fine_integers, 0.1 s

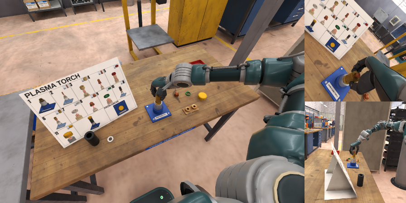R 503 -237 138, 0 0 -100, 95 32 0, 25, tips 15 26 124, 24 66 125, 6 66 125, -10 42 56, -22 42 51. Base. Head -24 53. Camera 122 -35 661, 55 -24 -80, -40 -92 0
50301,-23664,13784,-18235,-25534,46,2461,1466,2648,12430,2422,6616,12538,623,6601,12510,-1032,4236,5610,-2181,4164,5116,0,0,0,-4132,9184

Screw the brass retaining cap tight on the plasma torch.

50283,-23632,13719,-22536,-21929,4,962,1669,4207,11965,2273,5728,12300,594,5695,12175,-1055,4268,5594,-2141,4160,5109,6,-10,0,-4126,9175
